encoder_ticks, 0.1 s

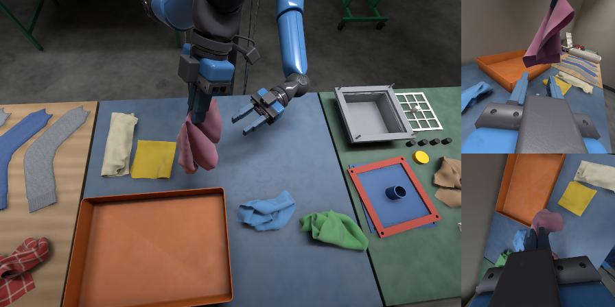R joints -35 14 115 -28 -111 76, 500 -41 337, 44 -23 -87, -77 -60 -23, 6. L joints 7 -17 88 98 -59 -110, 434 68 195, 63 -78 -6, -78 -63 0, 40. Torso joints 840. Base. Camera 738 10 704, -39 5 -92, 0 100 6
1649,2204,3359,1727,780,2912,6,2127,1851,3051,3165,1379,792,40,840,0,0,2048

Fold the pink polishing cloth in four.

1649,2210,3350,1727,775,2939,0,2116,1852,3043,3186,1388,775,40,840,0,0,2048
